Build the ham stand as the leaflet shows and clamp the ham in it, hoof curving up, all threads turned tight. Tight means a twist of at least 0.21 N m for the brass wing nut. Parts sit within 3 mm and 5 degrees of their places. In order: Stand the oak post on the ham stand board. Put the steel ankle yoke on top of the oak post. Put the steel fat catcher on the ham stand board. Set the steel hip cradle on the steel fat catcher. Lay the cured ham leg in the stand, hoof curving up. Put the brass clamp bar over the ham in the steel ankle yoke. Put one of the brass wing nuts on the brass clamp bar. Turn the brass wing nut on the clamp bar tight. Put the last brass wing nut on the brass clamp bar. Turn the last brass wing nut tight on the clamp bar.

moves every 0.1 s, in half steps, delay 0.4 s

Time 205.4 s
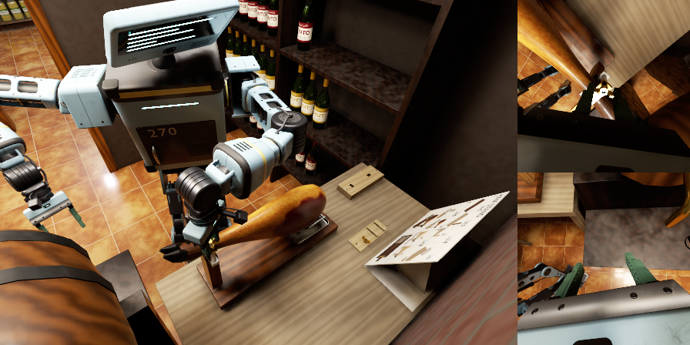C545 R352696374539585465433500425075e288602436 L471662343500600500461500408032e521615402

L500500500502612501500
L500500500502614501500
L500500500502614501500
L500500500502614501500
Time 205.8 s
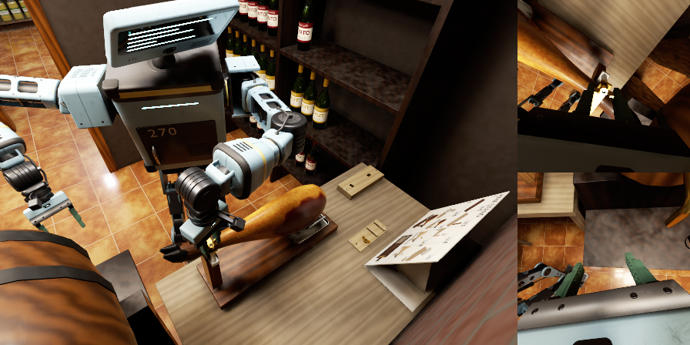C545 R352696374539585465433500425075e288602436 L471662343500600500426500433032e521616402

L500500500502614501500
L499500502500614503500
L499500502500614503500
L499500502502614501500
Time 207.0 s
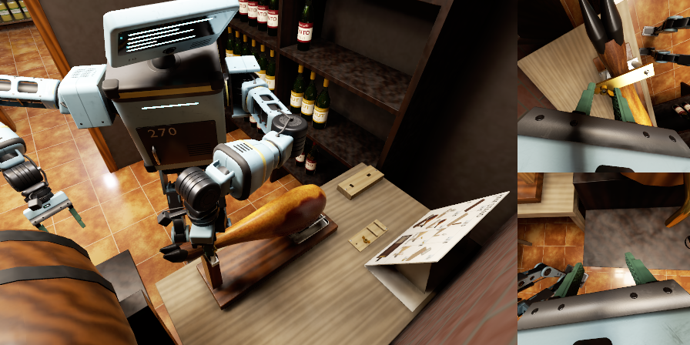C545 R352696374539585465433500425075e288602436 L471662343500600499533501595032e521617401

L500500503503500500512
hold
hold
hold
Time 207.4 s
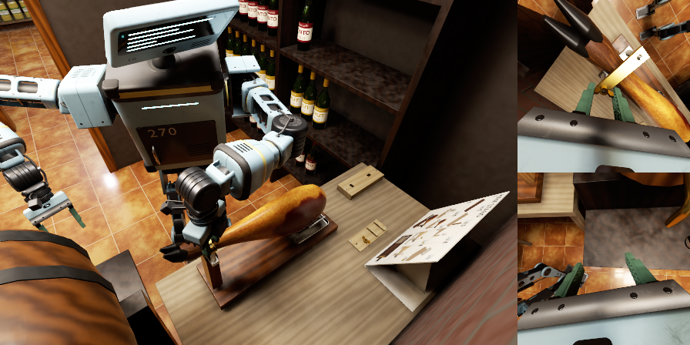C545 R352696374539585465433500425075e288602436 L471662343500600499540501592032e521618401

L501500498500498500500
L500500500500466500500
L500500500500420500500
L500500500500392500500
L500500500498386499500
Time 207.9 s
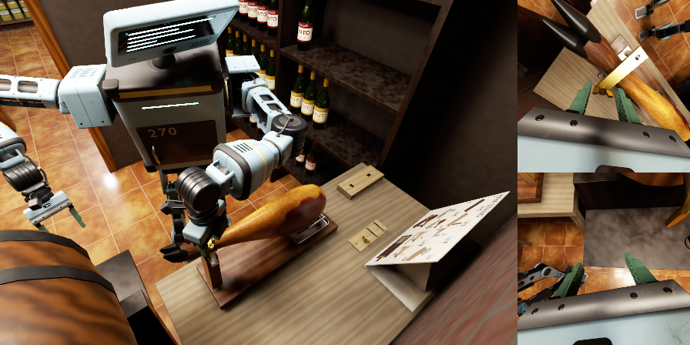C545 R352696374539585465433500425075e288602436 L471662343500600500540500592044e521618401

L500500500498386499500e500492503
L500500500498386499500
L500500500500386500500
L500504500500386500500
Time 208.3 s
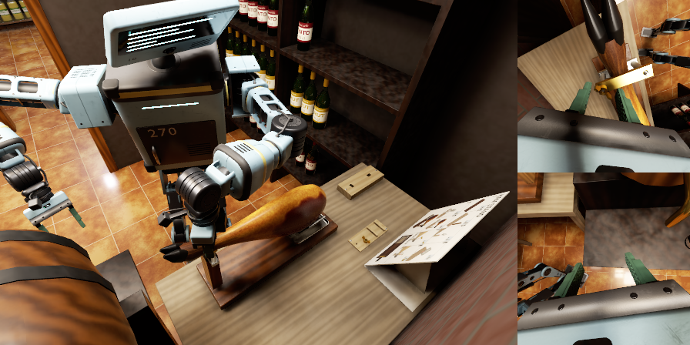C545 R352696374539585465433500425075e288602436 L471662343500600501470500596044e521618401

L500500500498386499500
L500498500498386499500
L500498500498386499500
L500500500498386499500
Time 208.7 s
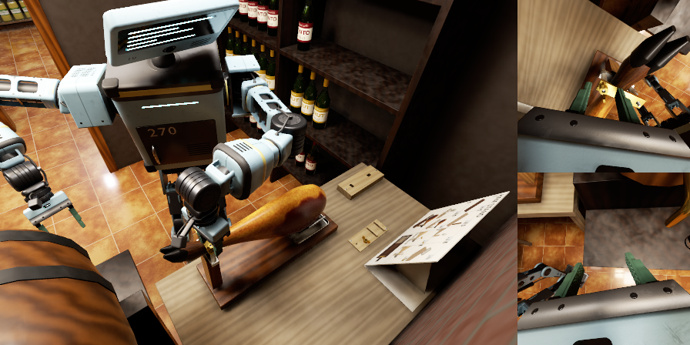C545 R352696374539585465433500425075e288602436 L471662343500600501413500550044e521617402

L500500500500386500500
L500500500499386502500
L500500500498394499500
L500500500498434499500
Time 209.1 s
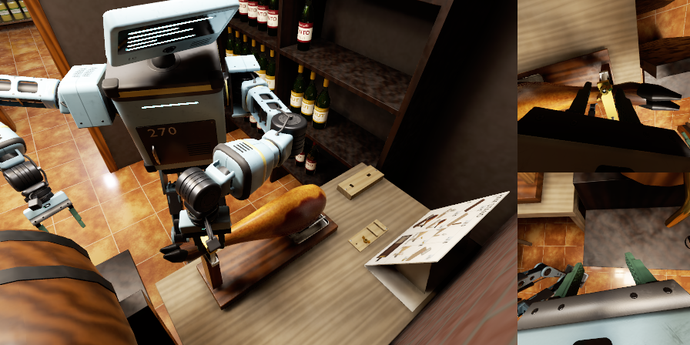C545 R352696374539585465433500425075e288602436 L471662343500600500406500467044e521616402

L500500500500476500460
L500500500500496500460
L500500500500500500460
hold
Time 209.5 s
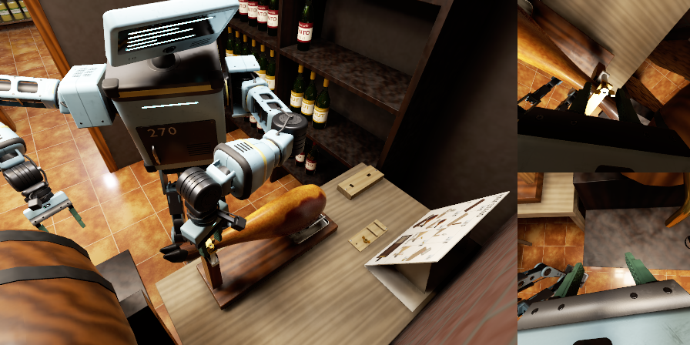C545 R352696374539585465433500425075e288602436 L471662343500600500459500409044e521616402

L500500500500510500500
L500500500500548500500
L500500500502590501500
L500500500502610501500
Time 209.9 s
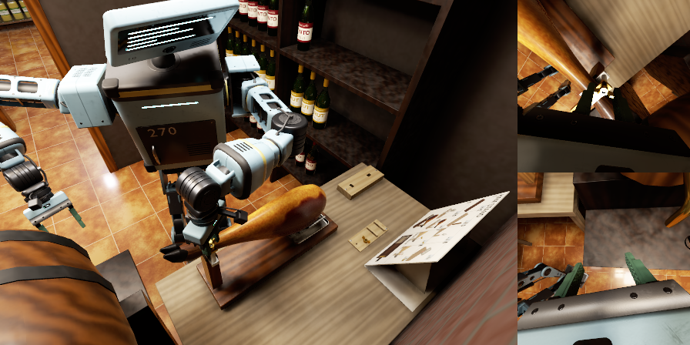C545 R352696374539585465433500425075e288602436 L471662343500600500461500408032e521616402

L500500500502614501500
L500500500502614501500
L500500500502614501500
L500500500502614501500
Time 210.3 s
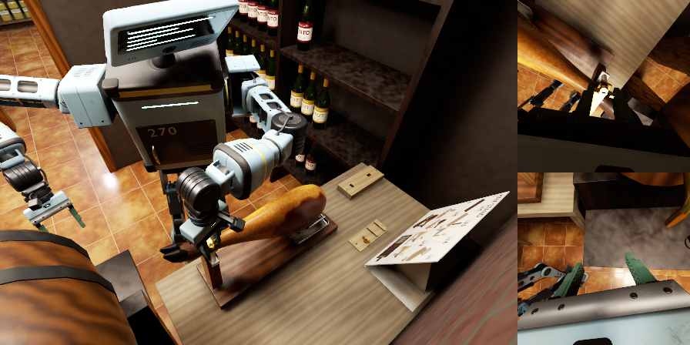C545 R352696374539585465433500425075e288602436 L471662343500600500424500435032e521617402

L499500502502614501500
L499500502502614501500
L500500500502614501500
L499500502502614501500
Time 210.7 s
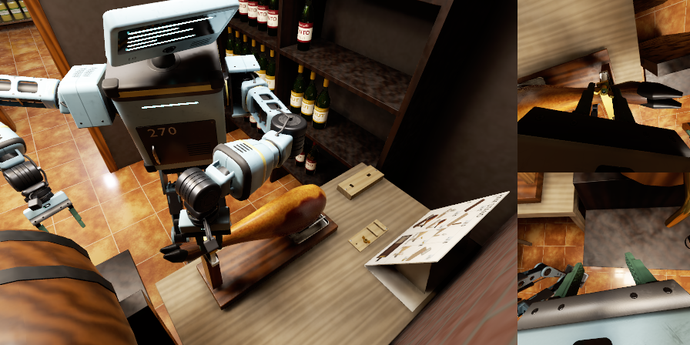C545 R352696374539585465433500425075e288602436 L471662343500600500401500514032e521617401

L500500503502614501500
L500500503503616502500
L499500502504616501500
L499500502503596500500
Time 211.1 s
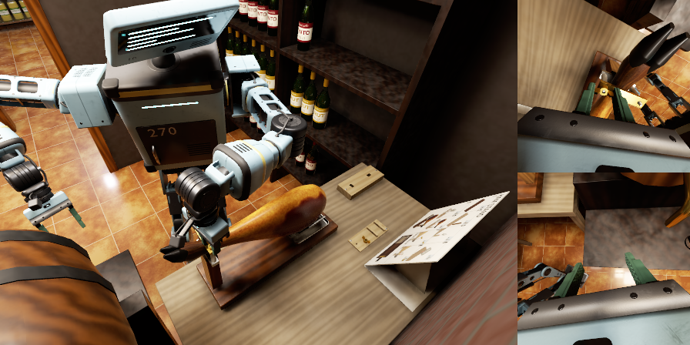C545 R352696374539585465433500425075e288602436 L471662343501600500445501584032e521617401

L500500503503552500500
L500500503503516500500
hold
hold
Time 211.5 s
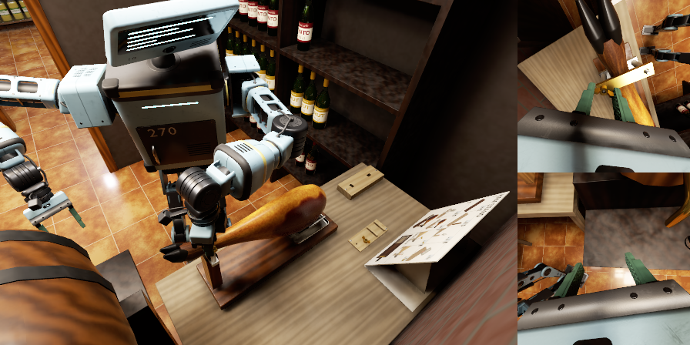C545 R352696374539585465433500425075e288602436 L471662343500600499526501596032e521618402

L500500503503498500512
hold
hold
hold
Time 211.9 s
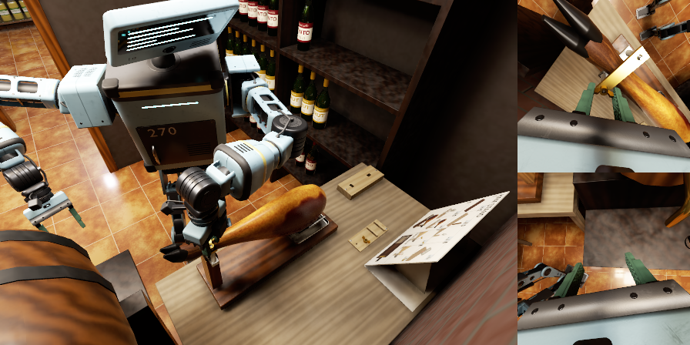C545 R352696374539585465433500425075e288602436 L471662343500600499540501592032e521618402

L500500500500482500500
L500500500500440500500
L500500500500402500500e500492500
L500500500500388500500
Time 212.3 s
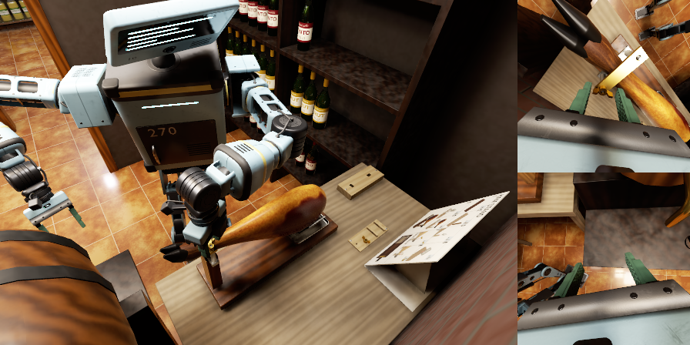C545 R352696374539585465433500425075e288602436 L471662343500600500539500592044e521618401

L500498500498386499500
L500500500498386499500
L500500500498386499500
L500500500500386500500
